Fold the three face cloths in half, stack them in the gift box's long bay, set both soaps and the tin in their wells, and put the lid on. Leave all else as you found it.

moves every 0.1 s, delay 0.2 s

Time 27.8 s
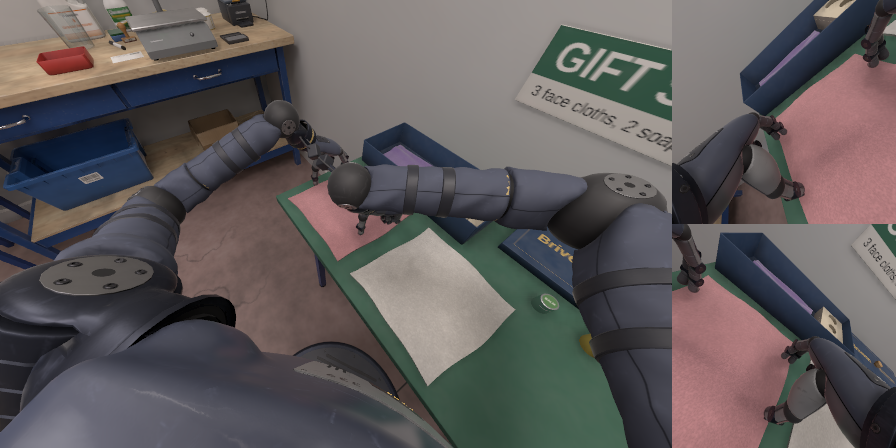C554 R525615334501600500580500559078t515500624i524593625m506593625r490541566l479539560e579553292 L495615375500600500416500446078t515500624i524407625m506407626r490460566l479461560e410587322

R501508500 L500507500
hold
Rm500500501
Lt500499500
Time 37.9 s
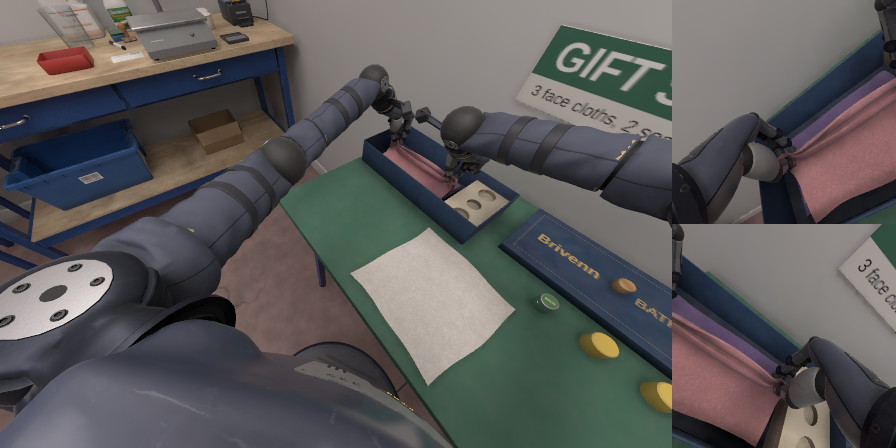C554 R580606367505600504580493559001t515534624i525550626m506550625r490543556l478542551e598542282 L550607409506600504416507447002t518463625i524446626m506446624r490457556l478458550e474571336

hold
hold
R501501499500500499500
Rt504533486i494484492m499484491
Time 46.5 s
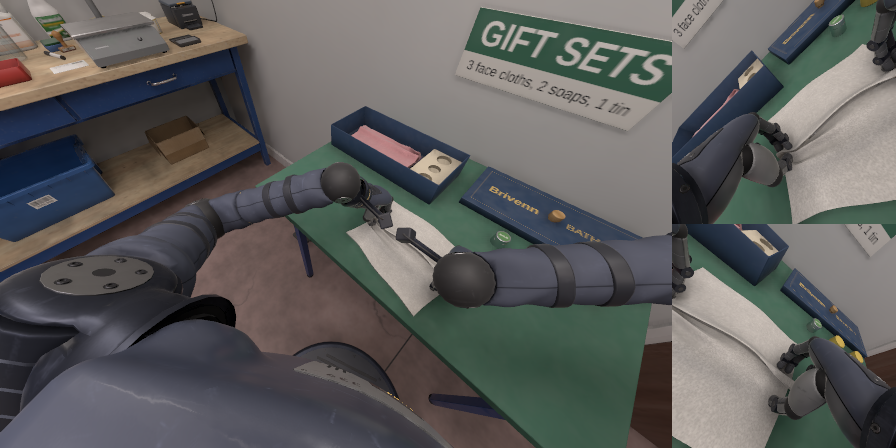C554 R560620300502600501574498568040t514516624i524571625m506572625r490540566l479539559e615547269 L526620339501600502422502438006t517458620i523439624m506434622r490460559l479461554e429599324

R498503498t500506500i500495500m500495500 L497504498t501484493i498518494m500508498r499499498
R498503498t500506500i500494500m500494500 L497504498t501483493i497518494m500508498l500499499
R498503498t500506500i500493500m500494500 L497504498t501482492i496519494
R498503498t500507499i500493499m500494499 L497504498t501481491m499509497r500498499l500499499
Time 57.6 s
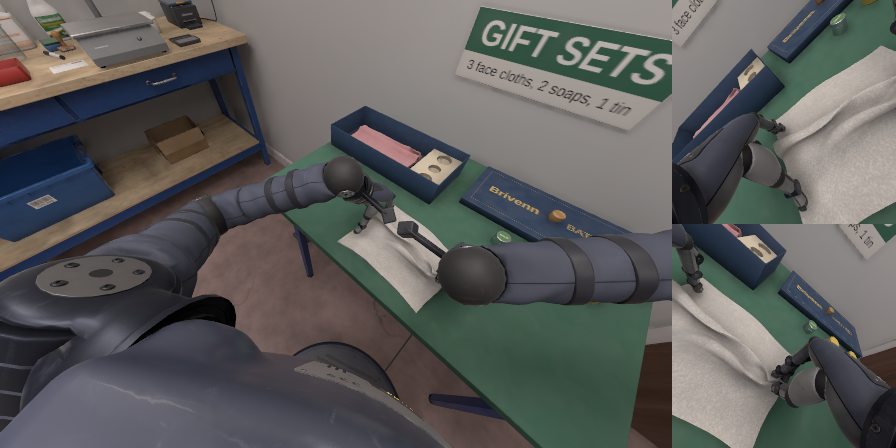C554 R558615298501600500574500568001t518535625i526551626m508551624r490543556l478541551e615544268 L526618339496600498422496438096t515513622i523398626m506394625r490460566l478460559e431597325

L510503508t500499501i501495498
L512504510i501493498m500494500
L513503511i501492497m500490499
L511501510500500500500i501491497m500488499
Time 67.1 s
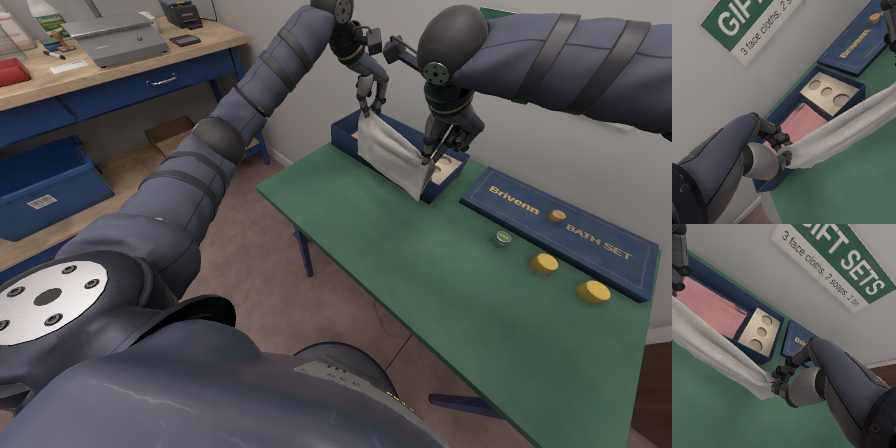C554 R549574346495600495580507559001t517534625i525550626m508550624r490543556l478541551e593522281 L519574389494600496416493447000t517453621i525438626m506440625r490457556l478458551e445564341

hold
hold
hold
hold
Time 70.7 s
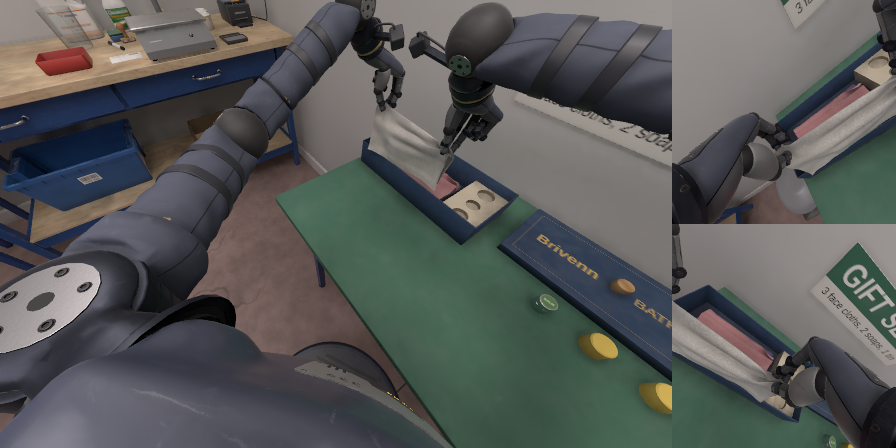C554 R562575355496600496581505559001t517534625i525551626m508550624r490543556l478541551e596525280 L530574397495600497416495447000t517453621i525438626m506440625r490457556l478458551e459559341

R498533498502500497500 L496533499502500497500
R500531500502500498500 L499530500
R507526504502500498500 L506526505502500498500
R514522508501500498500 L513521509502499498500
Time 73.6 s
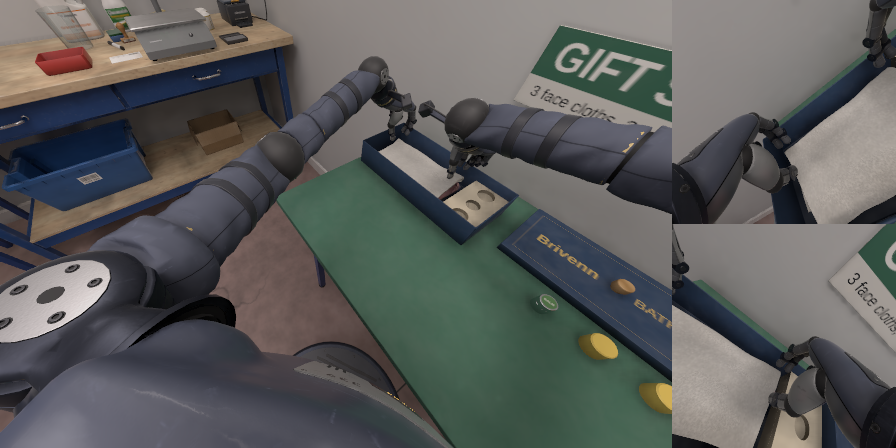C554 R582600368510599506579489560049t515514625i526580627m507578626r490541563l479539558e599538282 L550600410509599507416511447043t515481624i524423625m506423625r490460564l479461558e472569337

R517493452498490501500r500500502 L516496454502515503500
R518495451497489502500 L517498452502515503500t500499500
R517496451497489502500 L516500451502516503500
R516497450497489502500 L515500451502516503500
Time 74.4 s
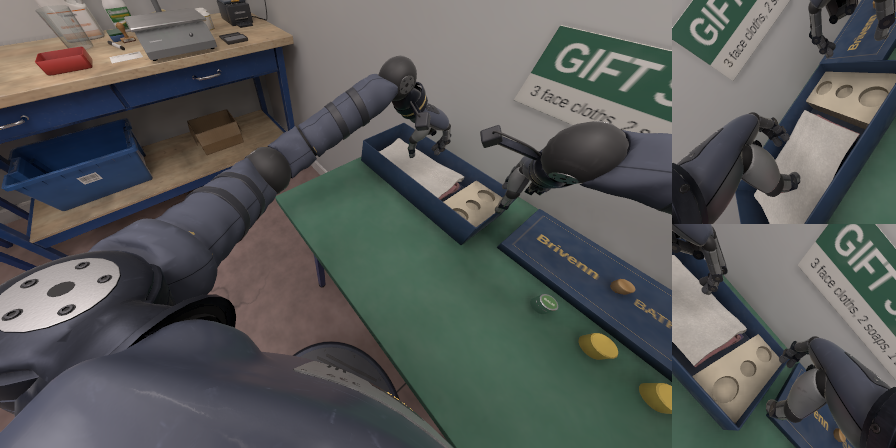C554 R593591334507600505562492578060t515509624i524584626m506584625r490541566l479539560e627531247 L559594377508599512402510481050t515486624i524420625m506421625r490460566l479460559e466577337

R517497451497490502500 L516500452502515503500e510500497
R517496451497490502500 L516500452502516502500
R517496451497489502500 L515499453502516502500
R517496451497489502500 L515500454502514503500
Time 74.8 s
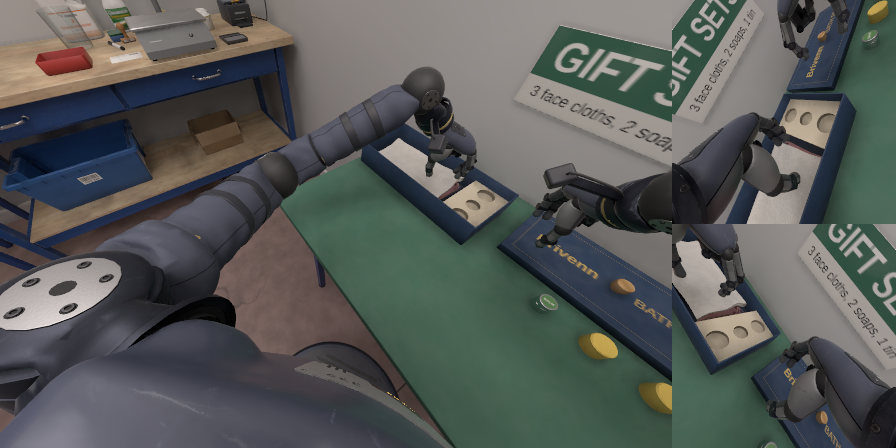C554 R602589310504600502547497588060t515509624i524584626m506584625r490541566l479539560e634536220 L567594354506599514400505508050t515486624i524420625m506421625r490460566l479460559e470578335

R517496451497490502500 L512499464502511502500
R517496451497490502500 L508500476501508501500
R516496452497489502500 L503500488500504501500
R515496455497490502500e478532453
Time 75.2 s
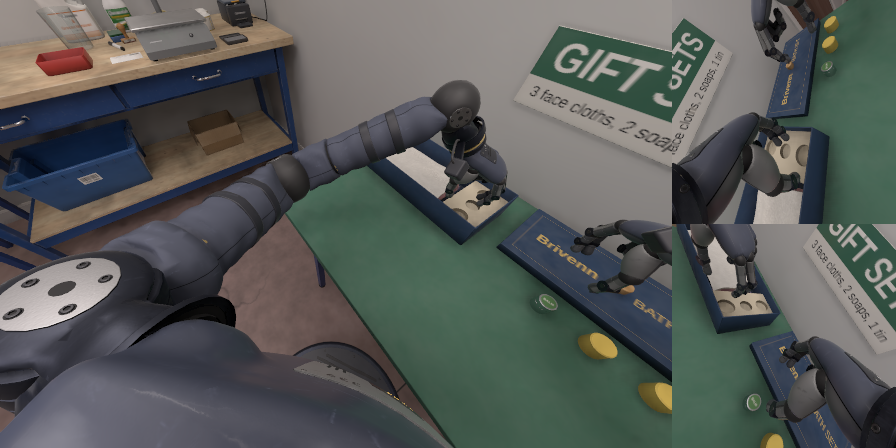C554 R608588291501600499534501594060t515509624i524584626m506584625r490541566l479539560e633546192 L573593337506598516404501526050t515486624i524420625m506421625r490460566l479460559e476578333

R513497464498492501500
R509499475498494501500
R505499487
R501500496499499500500
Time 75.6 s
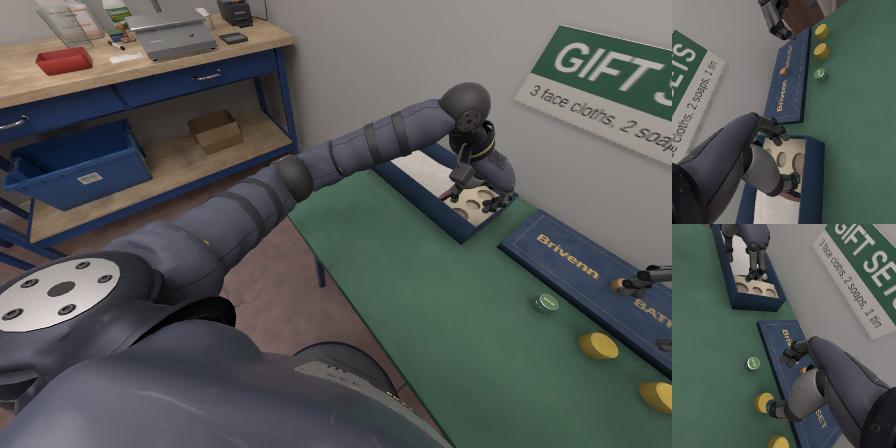C554 R615586269499600496519504598060t515509624i524584626m506584625r490541566l479539560e624559172 L574593332505598517405500532050t515486624i524420625m506421625r490460566l479460559e478578333

R500500500
hold
B500500499
B500500493
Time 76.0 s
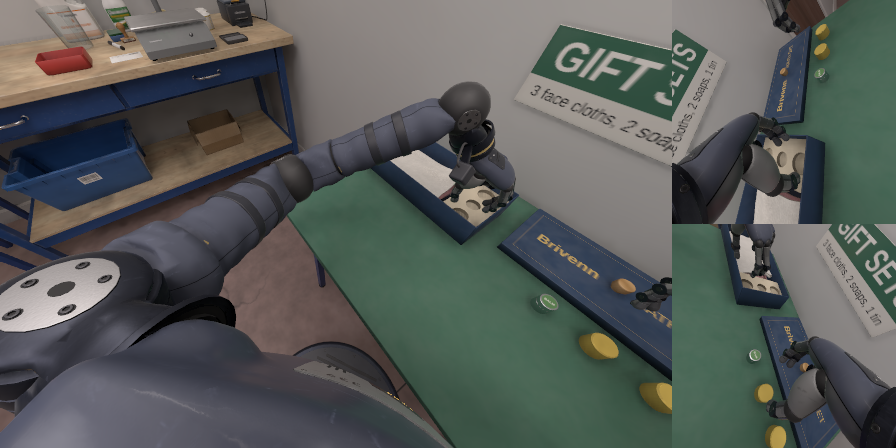C554 R616586266499600495516505599060t515509624i524584626m506584625r490541566l479539560e622561169 L574593332506598517405500531050t515486624i524420625m506421625r490460566l479460559e478578333

B500500481
B500500467
B500500454
R501500498 L502500498 B500500444
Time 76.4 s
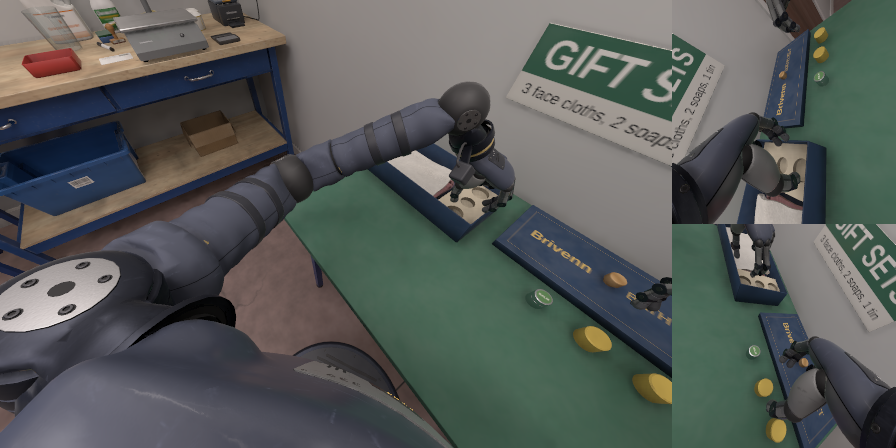C554 R616586266499600494516506599060t515509624i524584626m506584625r490541566l479539560e623561170 L574593332506598516405500531050t515486624i524420625m506421625r490460566l479460559e477578332

B500500435
B500500429
B501500426
L500499499500501500500 B501500425
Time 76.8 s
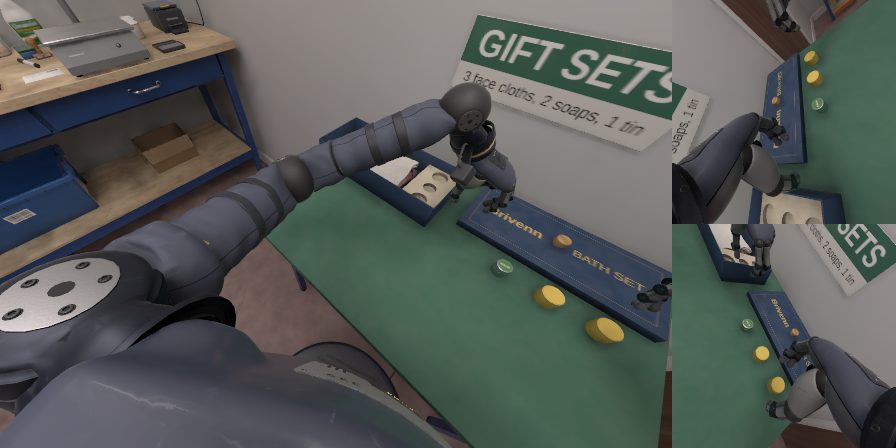C554 R616586266499600494516506599060t515509624i524584626m506584625r490541566l479539560e623561172 L575593332506598516405500531050t515486624i524420625m506421625r490460566l479460559e475578332

R500500500 B500500426
B500500430
B501500437
L499500501 B501500446
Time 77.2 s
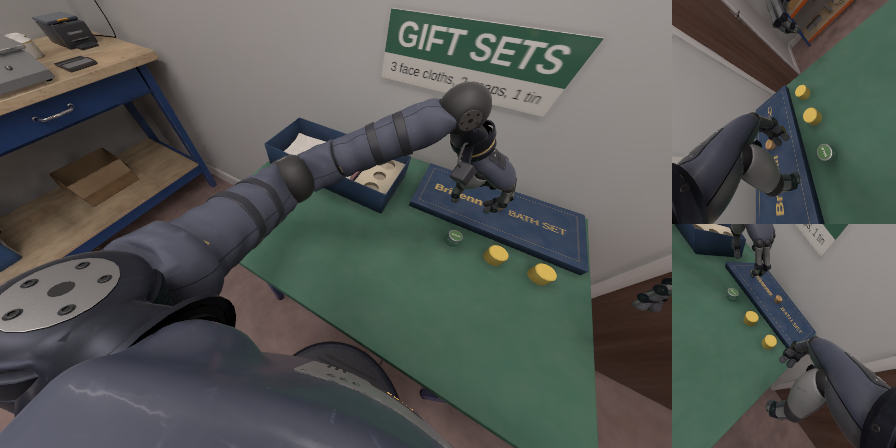C554 R616586265498600495516506599060t515509624i524584626m506584625r490541566l479539560e623561172 L575593332506599516405500532050t515486624i524420625m506421625r490460566l479460559e475578332

B500500457
B500500470
R499499501 B500500483
R498499502 L498500501500499500500
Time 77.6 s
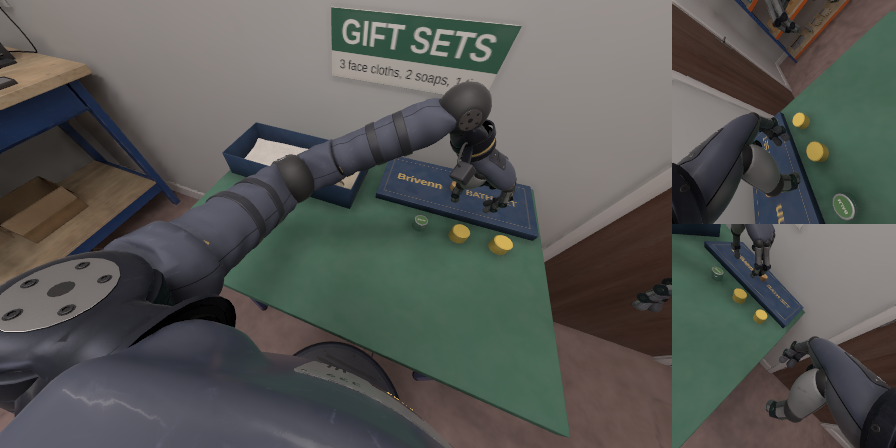C554 R616586265498600495516506599060t515509624i524584626m506584625r490541566l479539560e622561170 L575593332505598516405500532050t515486624i524420625m506421625r490460566l479460559e477578333

R499500502
hold
hold
hold
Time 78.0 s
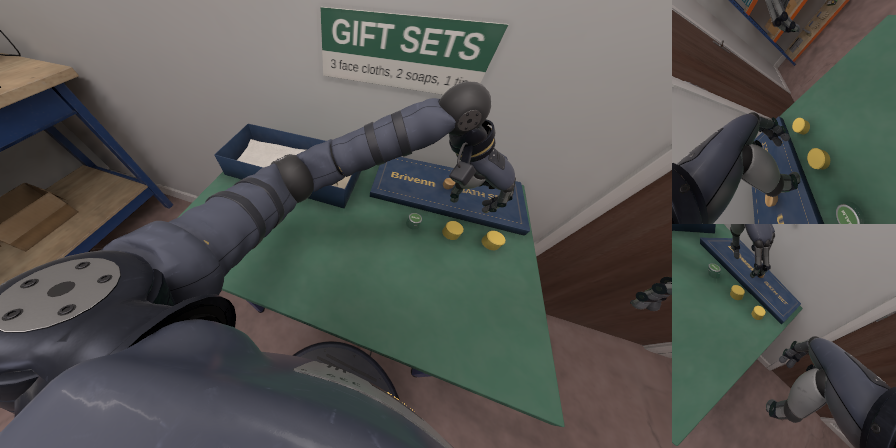C554 R616586266499600495516506599060t515509624i524584626m506584625r490541566l479539560e622561169 L574593332505598517405500531050t515486624i524420625m506421625r490460566l479460559e478578333

L500510500
L500522501
L500533501
L500538501
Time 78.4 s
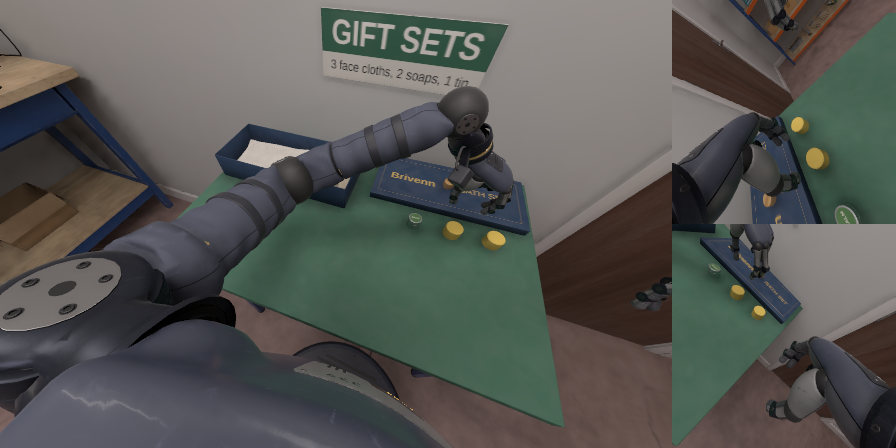C554 R616586266498600495516506599060t515509624i524584626m506584625r490541566l479539560e622561169 L575596332505598516405500531050t515486624i524420625m506421625r490460566l479460559e478578333

L500534500
L500525500
L500513499
hold
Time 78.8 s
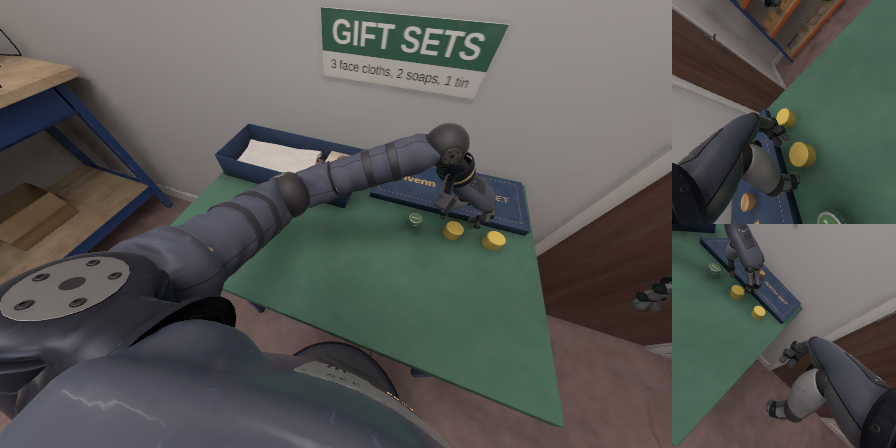C554 R616586266498600495516506599060t515509624i524584626m506584625r490541566l479539560e622561169 L575609333505599516405500531050t515486624i524420625m506421625r490460566l479460559e475586330

L500500500
hold
L500501500t500496500i500504500m500504500
L500505497t500488500i500512500m500512500
L501510495i500512500m500512500
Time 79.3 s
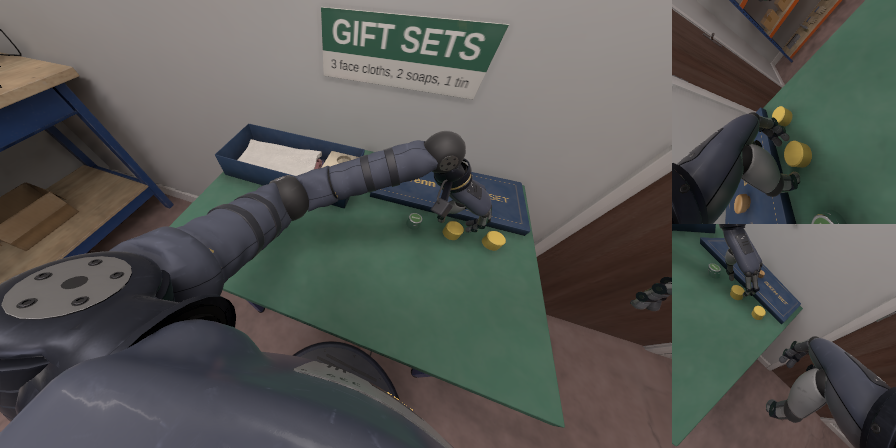C554 R616586266499600495516506599060t515509624i524584626m506584625r490541566l479539560e622561169 L575613332505598517405500531050t515486624i524421625m506421625r490460566l479460559e475588329

L501511496t500489500m500511500
L500511499t501498499i499499499m500499499
L500511500t503494498i499499499r500500498l500500499
Lr500500497l500500498
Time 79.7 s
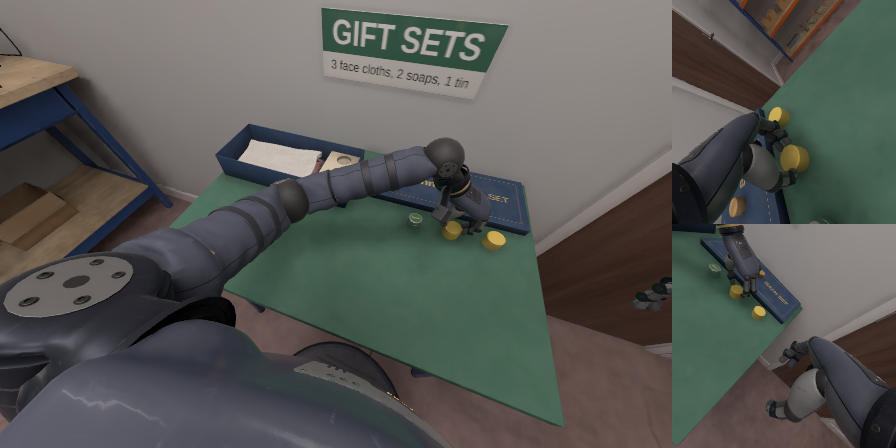C554 R616585266499600495516505599060t515509624i524584626m506584625r490541566l479539560e622561169 L575615331506598517405500531034t513479625i524430626m506432626r490460566l479460559e475589329

Lt503491499i500502500m500502500
Li500504500m500504499r500500497l500500498
Lt501491499i500505500m500505499l500500498
Lt501489498i499506499m500506498r500499498l500500498
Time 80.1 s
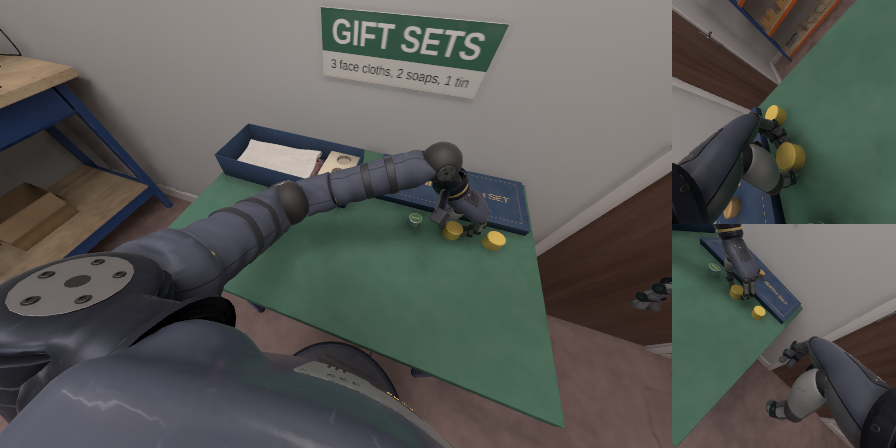C554 R616586266498600495516506599060t515509624i524584626m506584625r490541566l479539560e622561169 L575617331505598517405500531037t515479624i524427625m506428625r490460563l479460557e474590328

Lt501488498r500499498l500499498
L500500500t501486498i499506499m500507499r500499498
L500491500t501485497i500507499r500499498l501499498
L500480501
L499465501t501483496i499509498m500509497r500499498
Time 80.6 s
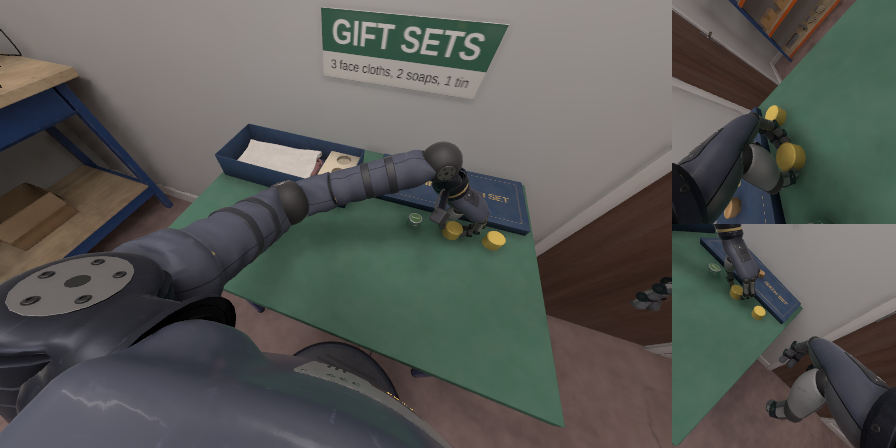C554 R616586266499600495516506599060t515509624i524584626m506584625r490541566l479539560e622561169 L575617331505598517405500531036t515479624i523428625m506429625r490459560l478460555e474590328

L498456502
L494454504t502481496i499510498m500510497r500499498l500500499
L487459507
L472473513t502479495i499510498m500510497l500499498
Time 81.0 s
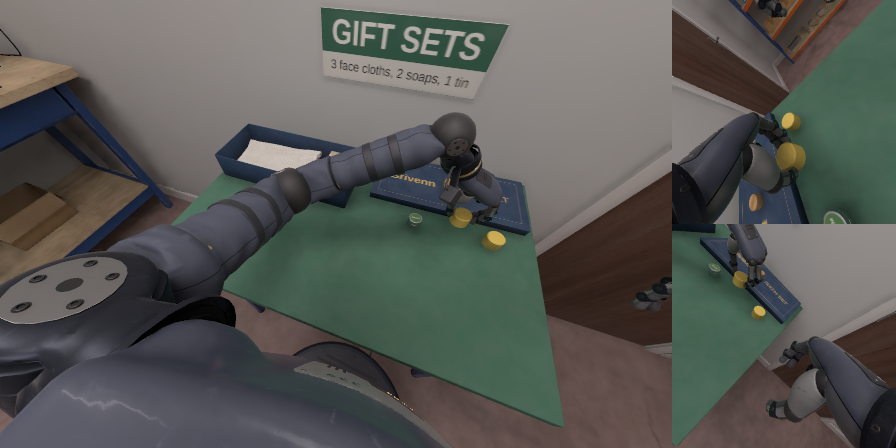C554 R616586266499600495516506599060t515509624i524584626m506584625r490541566l479539560e622561169 L574602332505598517405500531035t515478624i524428625m506429625r490458558l479459553e476584331

L459487518
L452496521
L452499520r499500499
L453500520
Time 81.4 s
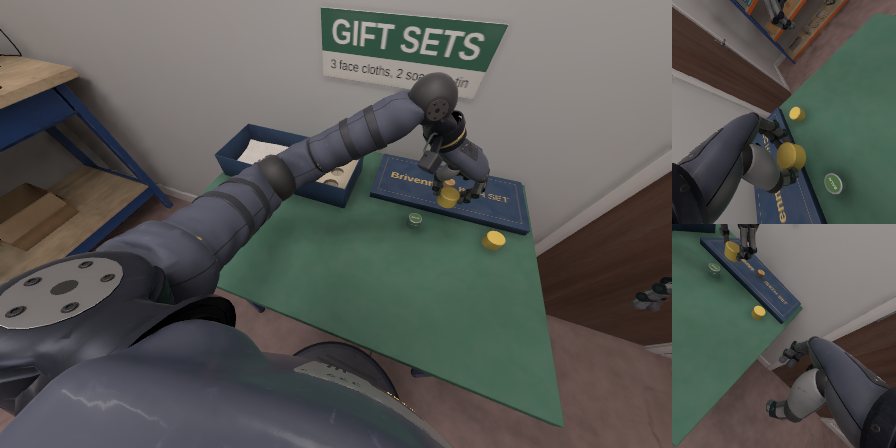C554 R616586266498600495516506599060t515509624i524584626m506584625r490541566l479539560e622561169 L561592338506598517405500531035t515478624i524428625m506429625r490457557l478458551e469579335

L453500520
L452500520
L452500521
L452500521e459496496
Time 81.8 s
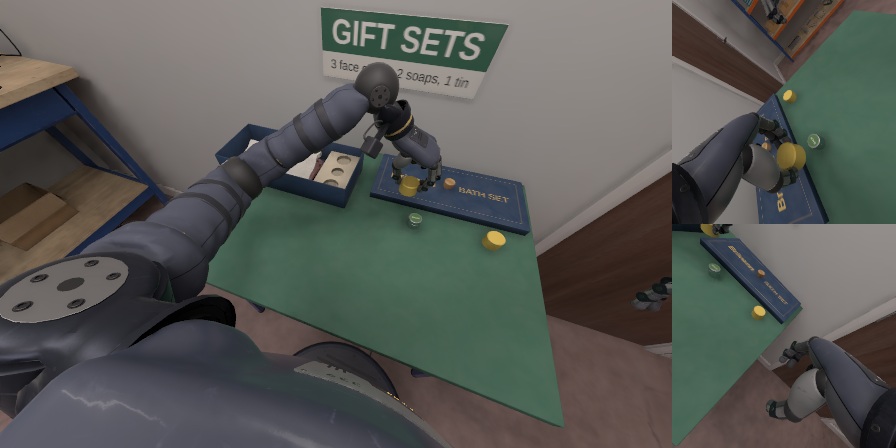C554 R616586266498600495516506599060t515509624i524584626m506584625r490541566l479539560e622561169 L540591347506598517405500531035t515478624i524428625m506429625r490457556l478458551e450581336

L453499520
L453499520
L453500520
L453500520
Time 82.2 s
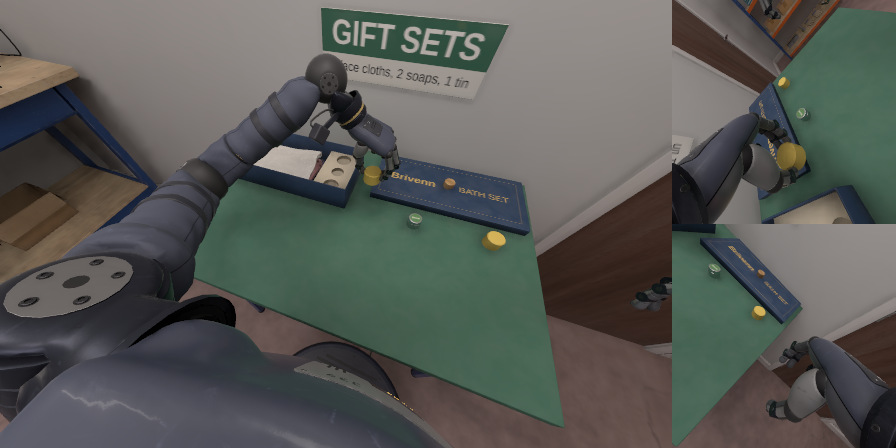C554 R616586266498600495516506599060t515509624i524584626m506584625r490541566l479539560e622561169 L520591355506598517405500531035t515478624i524428625m506429625r490457556l478458551e432581334

L455502519
L464511515
L475520510
L488523505
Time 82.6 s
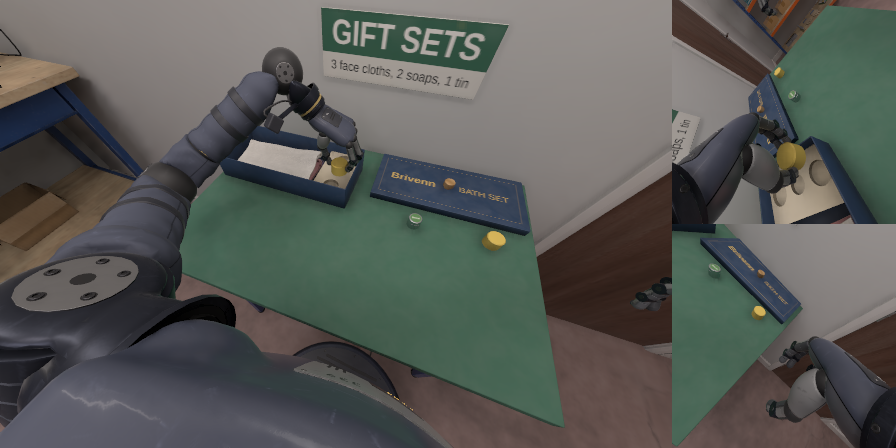C554 R616586266498600495516506599060t515509624i524584626m506584625r490541566l479539560e622561169 L500592364506598517405500531035t515478624i524428625m506429625r490457556l478458551e418579330

L496520502
L500512500
L500504500
hold
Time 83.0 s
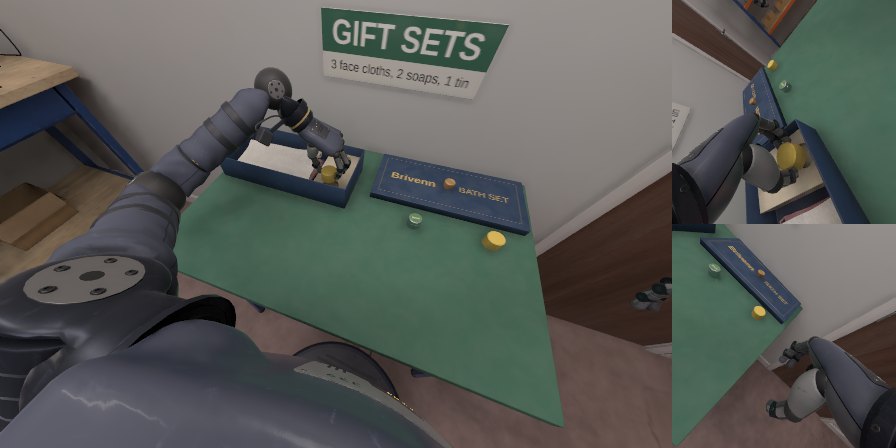C554 R616586266498600495516506599060t515509624i524584626m506584625r490541566l479539560e622561169 L495601366505599516405500531035t515478624i524428625m506429625r490457556l478458551e412582326

hold
L502504499
L504508498
L504510497500500499500
L502509498
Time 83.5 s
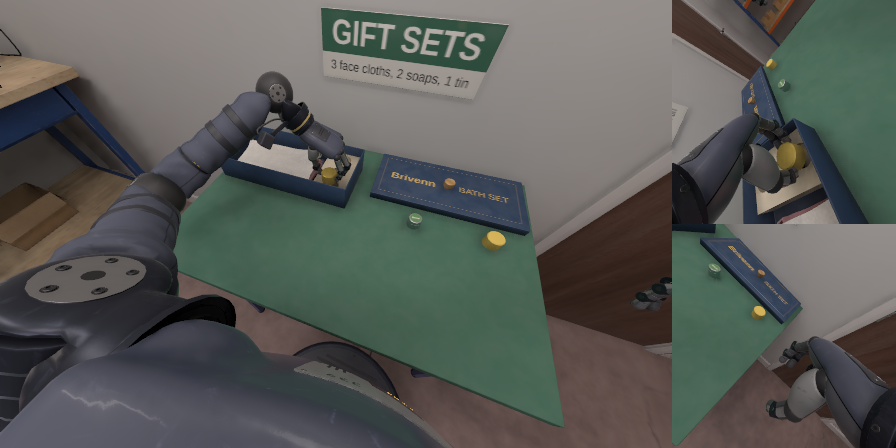C554 R616586266499600495516506599060t515509624i524584626m506584625r490541566l479539560e622561169 L496603366505598516405500531035t515478624i524428625m506429625r490457556l478458551e412582326

L501508500
L500507500
L500507500
L500507500
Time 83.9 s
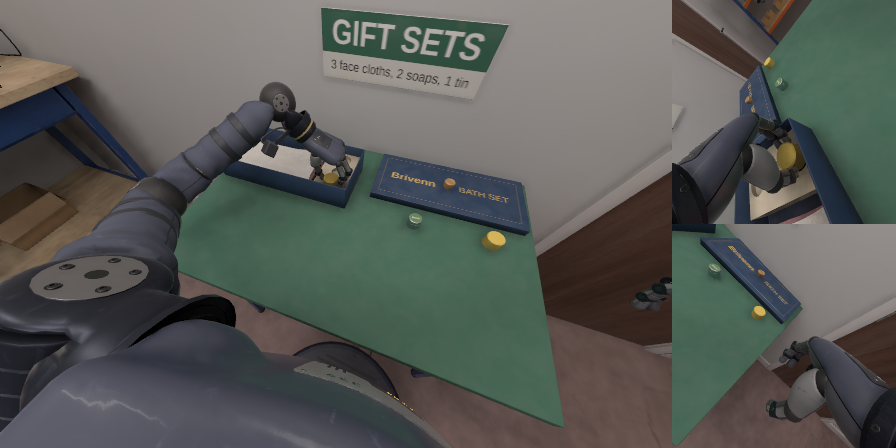C554 R616586266499600495516506599060t515509624i524584626m506584625r490541566l479539560e622561169 L497607365506598516405501531035t515478624i524428625m506429625r490457556l478458551e412584325

hold
hold
hold
Lt501484496i499508498m500508497
Lt500495499i500503499m500503499
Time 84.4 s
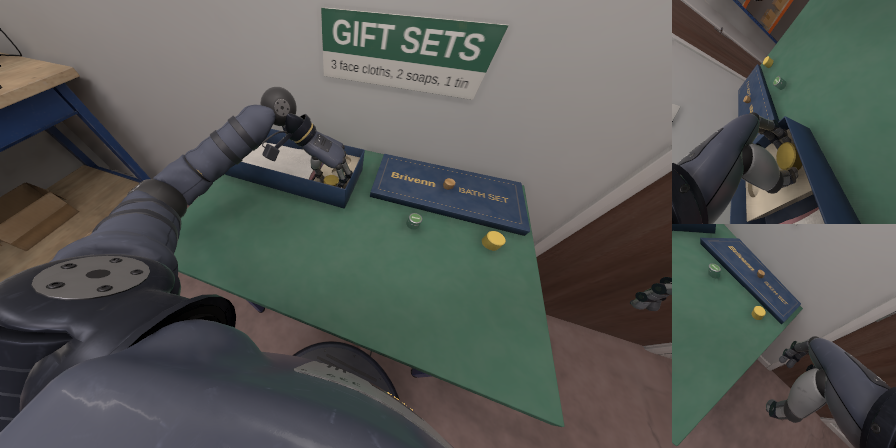C554 R616586266499600495516506599060t515509624i524584626m506584625r490541566l479539560e622561169 L497608365506598517405501531035t515478624i524428625m506429625r490457556l478458551e412585324

Lt500501500i500499500m500499500
Lt500502500i500498500m500498500
Lt500503500i500496500m500497500
Lt500504500i500495500m500495500
L500502500t500506500i500492500m500492500r500500502l501502502
Lt500504500i499492501m500491500r500502506l501503503
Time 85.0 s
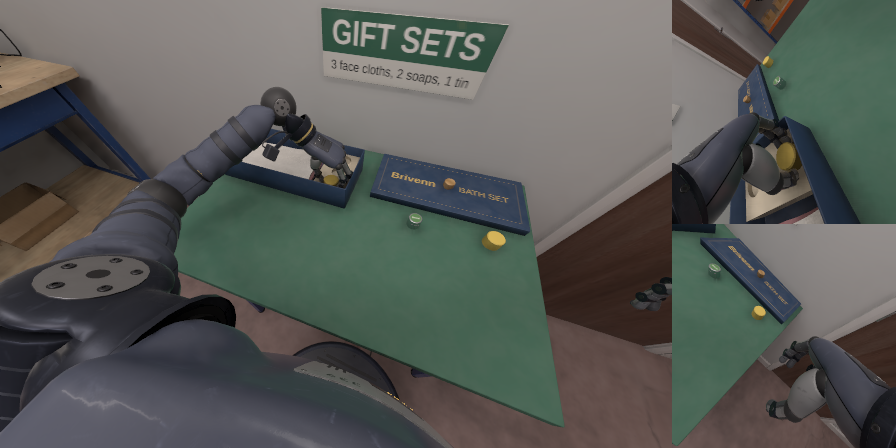C554 R616586266499600495516506599060t515509624i524584626m506584625r490541566l479539560e622561169 L497608365506598517405501531040t515482624i524427625m506427625r490457556l478458551e412585324

Li499492501m500492500r500501505l501502505
Li499493501m500493500l500501503
L503502499i500494500m500493500r500500502l500500502
Li500494500r500500502l500500502
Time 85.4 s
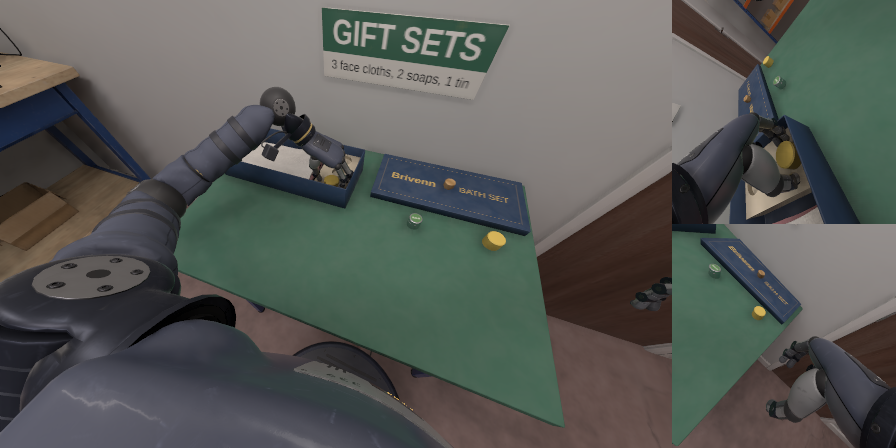C554 R616586266499600495516506599060t515509624i524584626m506584625r490541566l479539560e622561169 L496608366506598517405501531049t515486624i523422625m506423625r490459561l479461554e412585324

L503501499
L502495499i501497500r500500502l500500502
L501486500i501499500m500495501r500500502
L501472499i501503500l500500502
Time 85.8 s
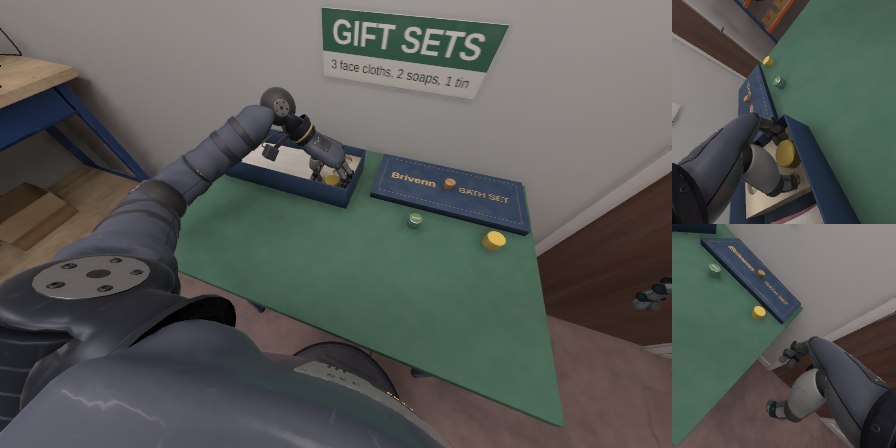C554 R616586266499600495516506599060t515509624i524584626m506584625r490541566l479539560e622561169 L497608365507598516405501531053t515486624i523417625m506420625r490459563l478461557e412585324

L504464498i500505500m500500501r500501501
L517469493m500504500l501500501
L533479487m500505499r500501501
L544490483
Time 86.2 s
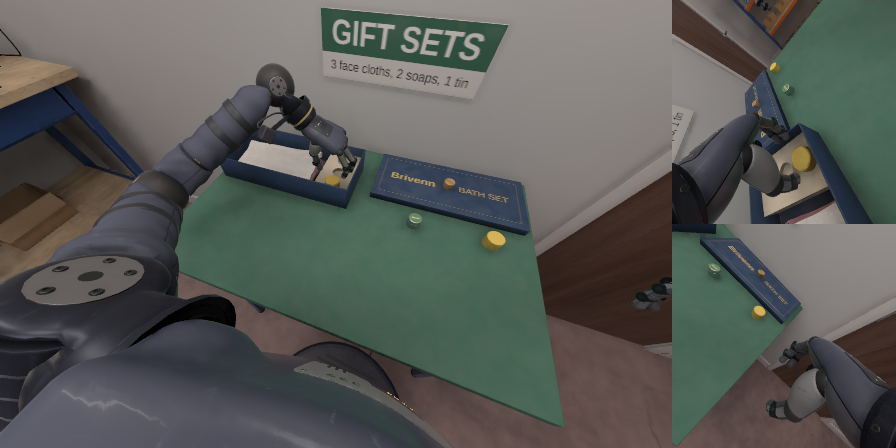C554 R616586266499600495516506599060t515509624i524584626m506584625r490541566l479539560e622561169 L498596365506598517405501531054t515486624i524419625m506416626r490459565l478461559e413582327

L548497481m500502500
L548500480
L548500480500500500500
L548500480
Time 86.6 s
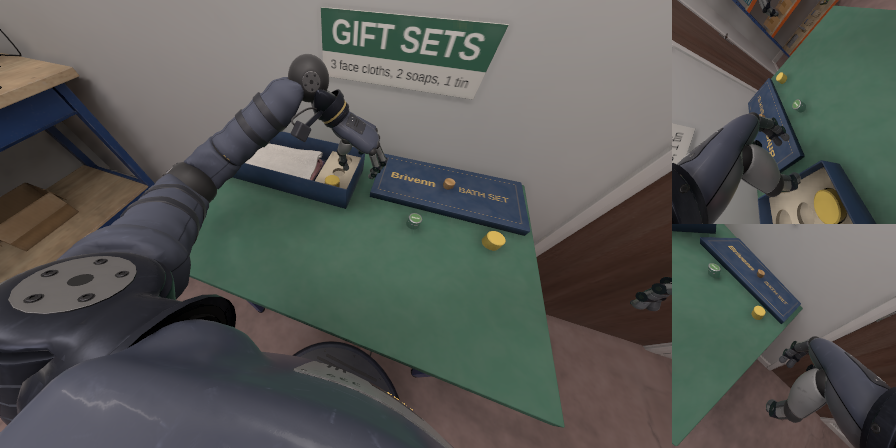C554 R616586266499600495516506599060t515509624i524584626m506584625r490541566l479539560e622561169 L514593358506598516405500531051t515486624i524420625m506420625r490460566l479461560e426582332

L548501480
L548500481
L548500481e540495503
L548500481
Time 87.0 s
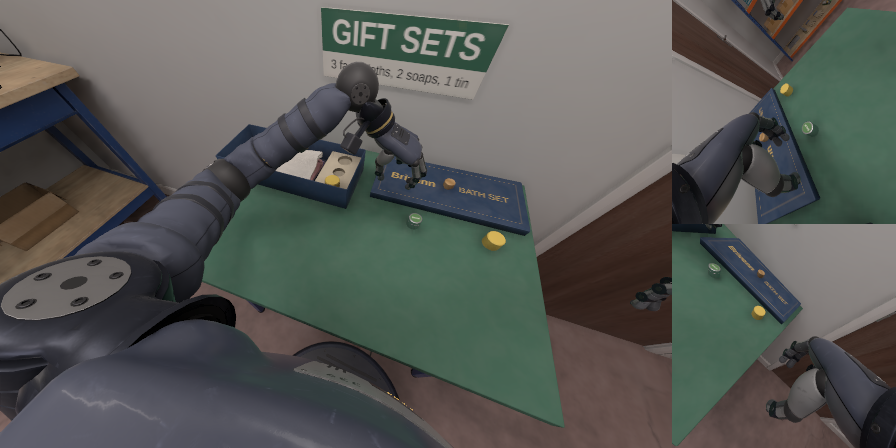C554 R616586266499600495516506599060t515509624i524584626m506584625r490541566l479539560e622561169 L535593350505599516405500531051t515486624i524420625m506421625r490460566l479461560e443582336

L548500480
L548501480
L548500480
L548500480
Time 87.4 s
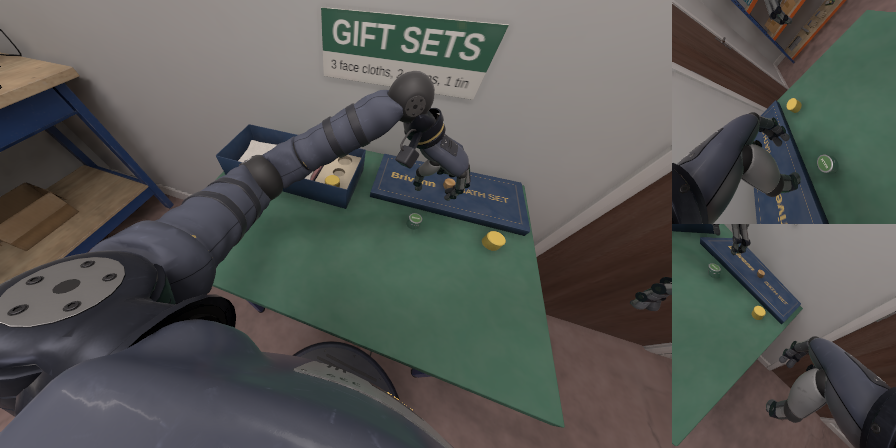C554 R616586266499600495516506599060t515509624i524584626m506584625r490541566l479539560e622561169 L559593340505599516405500531051t515486624i524420625m506421625r490460566l479461560e462580336

L547500481
L547501481
L547503481e535479490
L542512483e528473494
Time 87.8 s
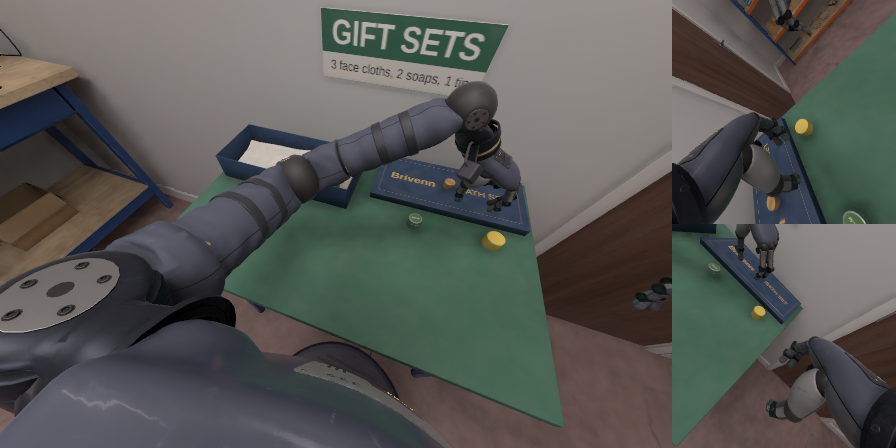C554 R616586266499600495516506599060t515509624i524584626m506584625r490541566l479539560e622561169 L580593332505599516405500531051t515486624i524420625m506421625r490460566l479461560e481577332

L533522487e519479495
L520532492e510490497
L509536498e502497500
L502532500e499502501
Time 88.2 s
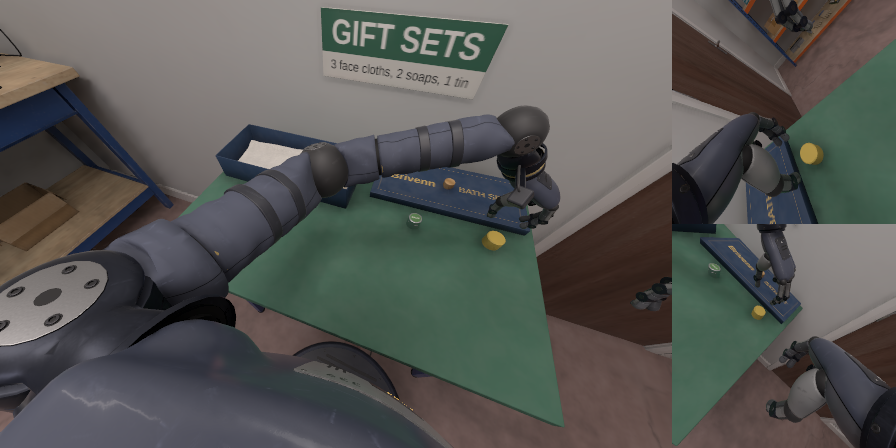C554 R616586266499600495516506599060t515509624i524584626m506584625r490541566l479539560e622561169 L595598325505598517405499532051t515486624i524420625m506421626r490460566l479461560e494568328

L499525501500500500500e497502501
L498514500e498501501
L499504500e498499501
hold
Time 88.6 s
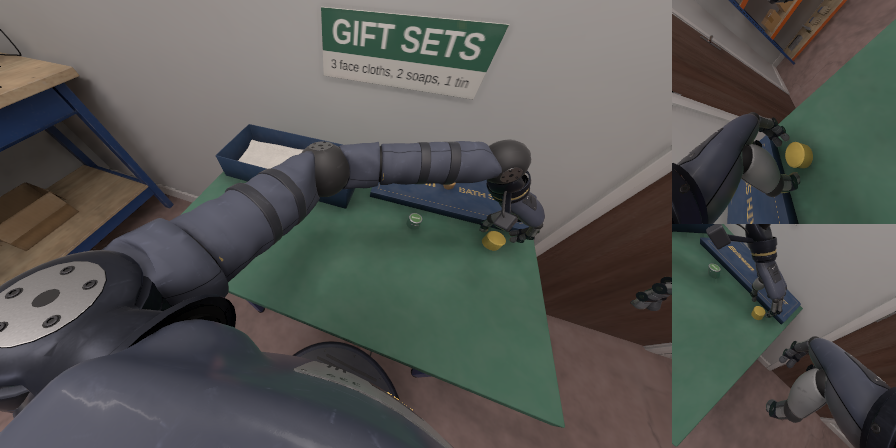C554 R616586266499600495516506599060t515509624i524584626m506584625r490541566l479539560e622561169 L598612324505598517405500531051t515486624i524420625m506421626r490460566l479461560e494567328

hold
L501505499t500496500i500504500m500505500
L502509497t500488500i500512500m500512500e501500499
L501511497i500512500m500512500e501498500
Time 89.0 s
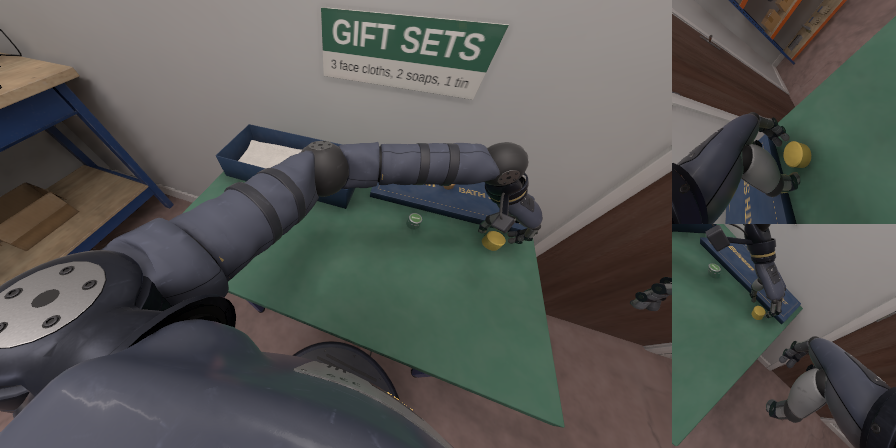C554 R616586266499600495516506599060t515509624i524584626m506584625r490541566l479539560e622561169 L598613324505598517405500531051t515486624i524420625m506421626r490460566l479461560e494567328

L500509499t500489500m500506500e499497501
L499507500t501497499i500501499m500501499
Lt502488497i499504498m500505497r500500498l500500498
Lt503480495i499508498m500509496r500500497
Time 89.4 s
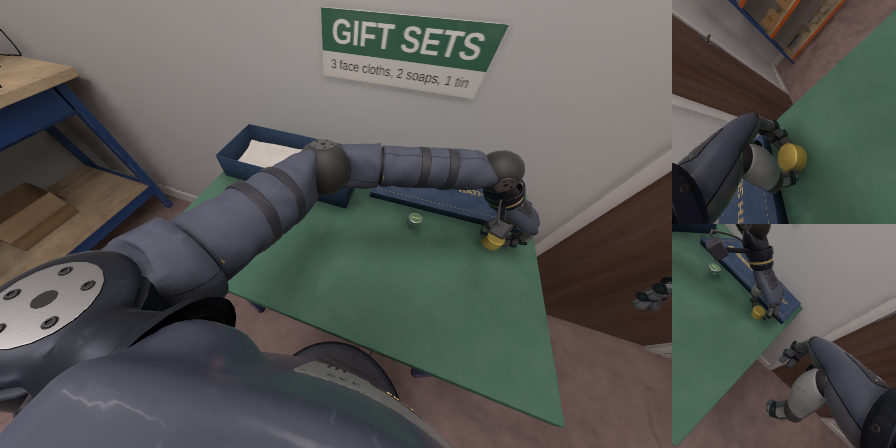C554 R616585266499600495516506599060t515509624i524584626m506584625r490541566l479539560e622560169 L598616324505598517405500531036t514480625i524429626m506429626r490460566l479461560e495566328

Lt503479495i498510498m500510497l501500497
Lt502479495m500510497r500500497
Lr500500497l501499497
Li499510498
L500500500r500500497l500500498
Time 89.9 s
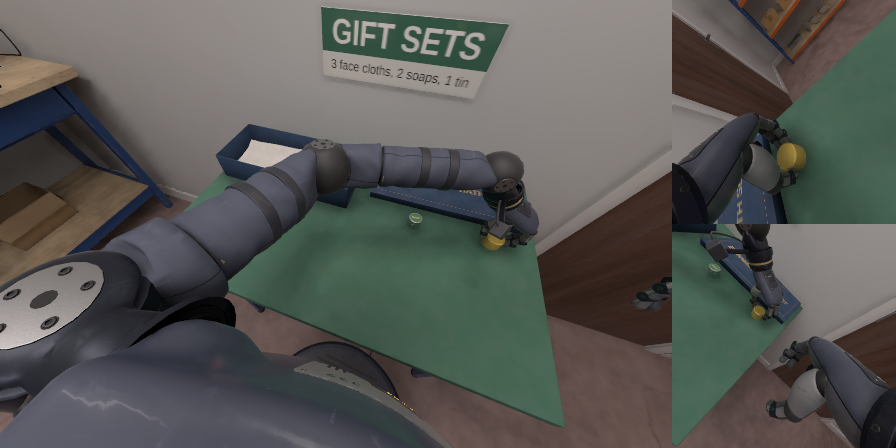C554 R616585266499600495516506599060t515509624i524584626m506584625r490541566l479539560e622561169 L598617324505598517405500531035t515479624i524429625m506430625r490460563l479461557e494566328

L500491500r500499497l500500498
L499479501
L499464501r500499497l500499498e499479504
L498455502e499467505
